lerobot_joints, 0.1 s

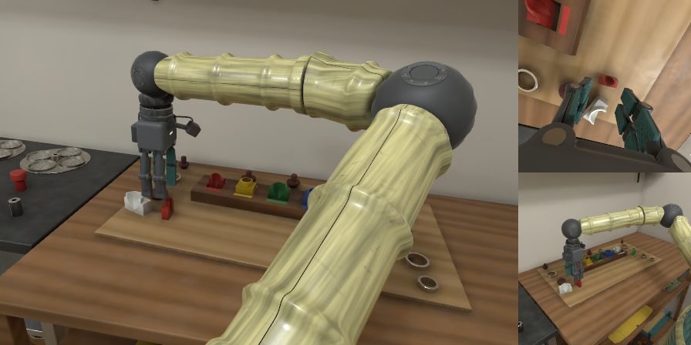R joints 121 28 74 102 -64 -84 -24, 686 -3 88, 0 0 -100, -100 -4 0, 50. Torso joints 412. Base. Camera 15 -314 461, 90 13 -42, 18 -98 7
{"j1.pos": 120.9, "j2.pos": 28.3, "j3.pos": 73.6, "j4.pos": 102.5, "j5.pos": -63.8, "j6.pos": -83.9, "j7.pos": -23.6, "grip.pos": 45, "t1.pos": 412.2, "forward.pos": 0.0, "left.pos": 0.0, "turn_left.pos": 0.0}

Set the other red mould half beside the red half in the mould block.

{"j1.pos": 120.5, "j2.pos": 28.1, "j3.pos": 73.3, "j4.pos": 103.0, "j5.pos": -64.2, "j6.pos": -83.2, "j7.pos": -24.4, "grip.pos": 45, "t1.pos": 412.4, "forward.pos": 0.0, "left.pos": 0.0, "turn_left.pos": 0.0}
